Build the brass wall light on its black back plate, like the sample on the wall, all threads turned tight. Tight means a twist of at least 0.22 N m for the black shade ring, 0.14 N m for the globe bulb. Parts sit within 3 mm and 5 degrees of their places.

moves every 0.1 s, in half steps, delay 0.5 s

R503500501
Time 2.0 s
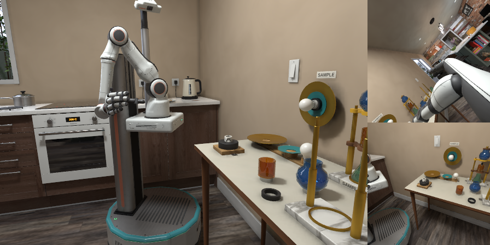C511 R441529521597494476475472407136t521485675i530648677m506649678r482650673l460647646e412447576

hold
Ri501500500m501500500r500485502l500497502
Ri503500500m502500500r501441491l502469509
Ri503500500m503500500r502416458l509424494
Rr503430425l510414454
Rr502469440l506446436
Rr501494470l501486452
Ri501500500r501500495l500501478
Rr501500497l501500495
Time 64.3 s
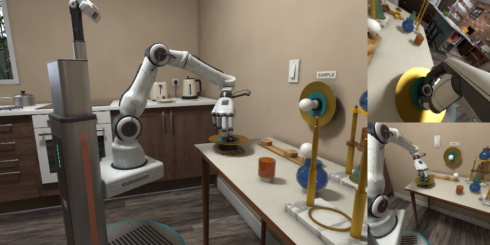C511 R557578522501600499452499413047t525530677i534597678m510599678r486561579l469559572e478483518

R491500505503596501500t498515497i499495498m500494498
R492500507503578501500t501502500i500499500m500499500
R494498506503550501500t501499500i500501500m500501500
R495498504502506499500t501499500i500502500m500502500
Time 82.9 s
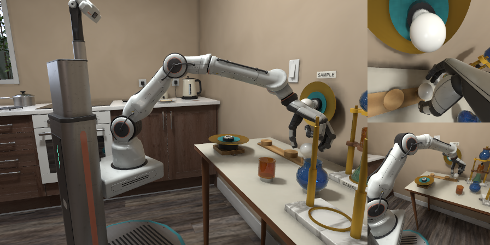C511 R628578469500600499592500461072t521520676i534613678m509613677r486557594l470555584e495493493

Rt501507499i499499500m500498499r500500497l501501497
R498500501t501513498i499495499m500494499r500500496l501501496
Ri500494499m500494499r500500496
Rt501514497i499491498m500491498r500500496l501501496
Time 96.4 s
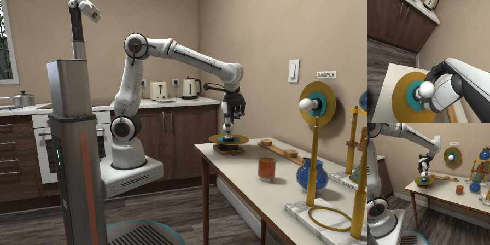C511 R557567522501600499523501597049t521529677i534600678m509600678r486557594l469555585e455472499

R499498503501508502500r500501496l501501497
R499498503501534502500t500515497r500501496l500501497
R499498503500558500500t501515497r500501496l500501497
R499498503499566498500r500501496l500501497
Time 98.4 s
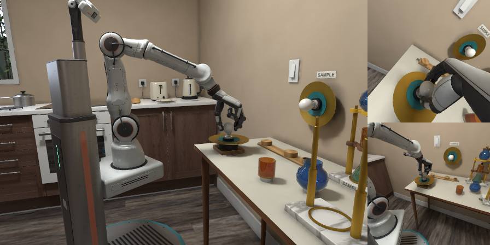C511 R557567522499600500600501503047t521532676i534600678m509600677r485560580l469560572e428470500

R503498501497560499500
R502498499497576499500
R504498499498594501500
R504498499498600501500
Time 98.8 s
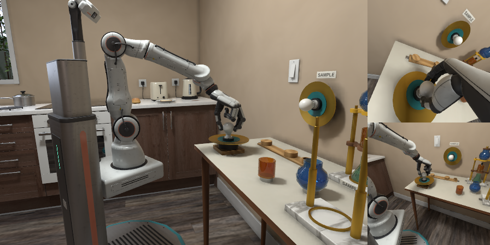C511 R557567522499600501595501469047t522532676i534600678m509600677r485560580l469560572e430469499

R504498499498604501500
R504498499498608501500
R504498499498610501500
R501498497498612501500t503515498i499494499r500501500
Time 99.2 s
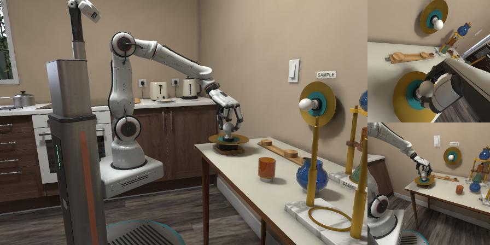C511 R556567522500600500564500423047t522532676i534600678m509600677r485560580l469560572e442470504

R501498497500610500500
R501498497500610500500
R501498497501612502500
R501498497501612502500
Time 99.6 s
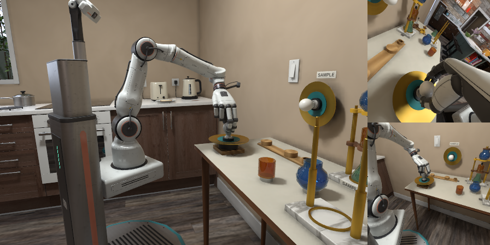C511 R556567523500600500489500401047t521532676i534600678m509600677r485560580l469560572e464475515

R501498496500610500500
R499498496500604500500
R497498497502592499500
R497498497502584499500t502509498i499495499m500496499
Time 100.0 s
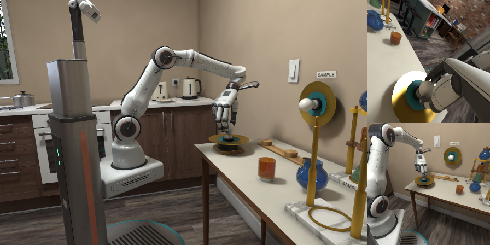C511 R557568523500600499420500441047t522532677i534601678m509600677r486561580l469560572e483485517

R497498497502574499500t500502500i500499500m500499500
R497496499500554500500t500499500i500501500m500501500
R497496499502512499500t500499500i500502500m500502500
R497498499502468499500t500499500i500502500m500503500
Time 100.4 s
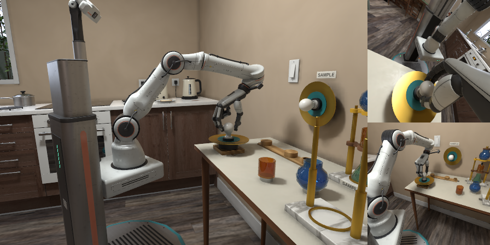C511 R557568523500600499401500512047t522532677i534601678m509600677r486561580l469560572e489488510

R497498499500438500500t500498500i500503500m500503500
R498498501499422498500t500493500i500507500m500507500r500499502l500499502
R498500501497410499500t499493500r500500505l501496504
R497500499496400501500t499495500r500498505l500498506
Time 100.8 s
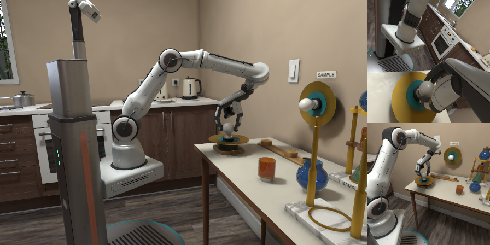C511 R557568522499600499411500546050t522530677i534602678m509602678r486561580l469560572e487487505

R497500499496398501500r500497509l502497505
R499498498496396501500r500498507l501499507
R499496498497394499500t500501500r500499507l501499506
R499496498497392499500r500500503
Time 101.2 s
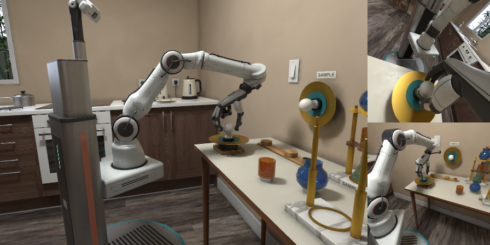C511 R557568522501600501400501491062t522524677i534608678m509608678r486560582l469558574e488488512

R497496499497394499500r500499502
R499496498497394499500l501500501
R499496498499394496500r500500501
R500496500499394496500
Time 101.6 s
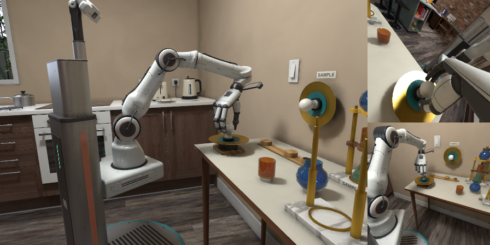C511 R557568522499600501437500423065t521523677i534610678m509609678r486558591l469555582e479482517

R500496500499394498500
R498496501501400497500
R497496499501408497500
R497496499501418496500
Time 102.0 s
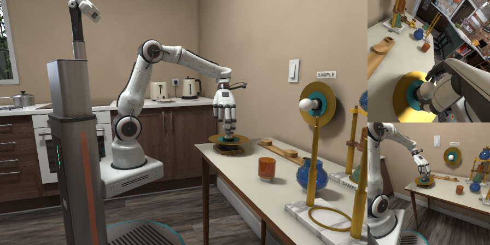C511 R557568522499600500511500401064t521524677i534610678m509609678r486557593l470555584e459473513

R500496500503426497500
R500496500503438497500
R500496500501452497500
R498498501501460497500
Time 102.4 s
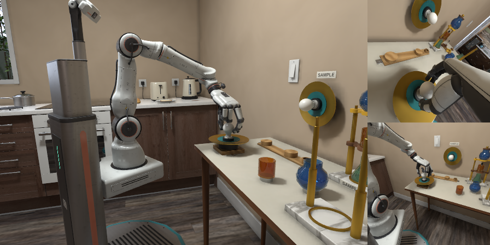C511 R557568522498600499577501436064t521524677i534610678m509609678r486557594l470555584e439469503

R500496500503462497500
R499498498504462499500
R501498497502460499500
R502498499502462499500
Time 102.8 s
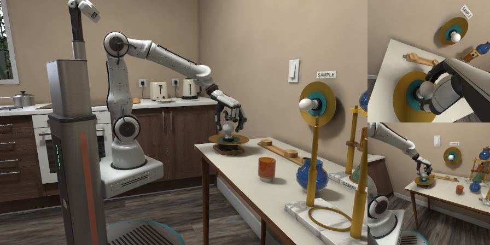C511 R557568522498600498598501480064t521524677i534610678m509609678r486557594l470555584e430469499

R500496500502464499500
R500498500502462499500
R500498500502462499500
R500498500503462501500
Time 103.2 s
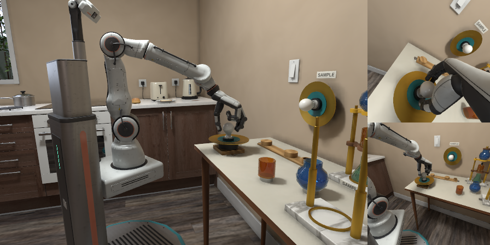C511 R557568522499600499600501510064t521524677i534610678m509609678r486557594l470555584e428470500

R500498500503458501500
R500498500502452499500
R502498499502448499500
R500498500503446501500
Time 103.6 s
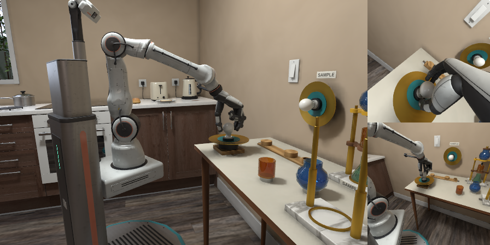C511 R557568522500600498593501537064t521524677i534610678m509609678r486557594l470555584e431469501

R500500500503438501500
R500500500501430502500t500503500i500498500m500498500
R499500498501440502500t500508500i500492500m500493500
R499500498501458504500t500512500i500488500m500488500
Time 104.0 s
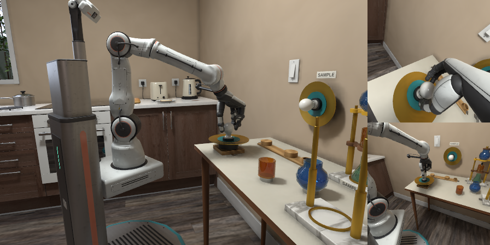C511 R557567523500600498574501568064t521524677i534610678m509609678r486557594l470555584e438469501

R499500498501474504500t500501499i500499500m499500500
R500500500501486502500t500504499i500502500m500502500r500500498l500500499
R500500500501494502500t500509498i499501499m500501499r500500496l500500496
Rt500514498i499496499m500496499r500500496l501501496
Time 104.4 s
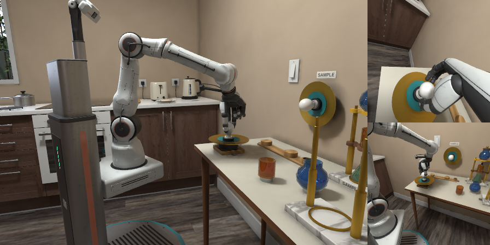C511 R557567523501600499535501594059t522526677i534607678m509607678r486557594l470555584e452471499

R498498501r500500496l501501496
Rt500515497i500494499m500494499r500500496l501501496
R499498503500504500500t500515497r500500496
R499498503500526500500r500501496l500501497
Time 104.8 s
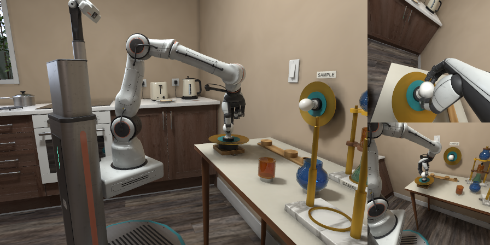C511 R557568523500600500521500598053t522529677i534603678m509604677r486557592l470555583e457472499

R499498503500550500500r500501496l500501497
R499498504500564500500t501515497r500501496l500501497
R499498504499568498500r499501496l500501497
R499498503499570498500r499501497
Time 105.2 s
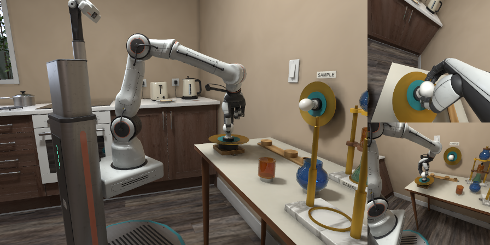C511 R557568522500600500522500597047t522532676i533600677m509600677r486557587l470557578e457472499

R499498503499562498500i499496500r499502498l500501498
R499498503499550498500t502516497l500501499
R499498503497544499500t503515497r500502499
R501500502497542499500r500502499
